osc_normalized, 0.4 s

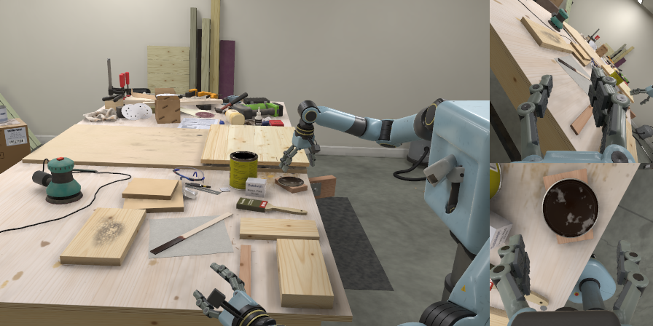R 414 -562 94, 8 -18 -98, -91 -42 0, 104. L 673 254 131, 58 -82 -2, -62 -45 65, 50. Camera 605 1017 660, 1 -94 -33, -100 -2 3

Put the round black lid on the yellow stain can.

[0.093, -0.193, -0.270, 0.000, 0.000, 0.000, -0.99, 0.000, 0.000, 0.000, 0.000, 0.000, 0.000, 0.04]
